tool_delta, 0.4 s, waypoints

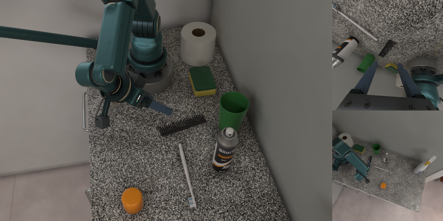R -25 619 511, 51 79 33, -70 16 70, 58. Camera 735, -1 78 62, 100 1 0

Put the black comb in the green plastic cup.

R543511533518479545500
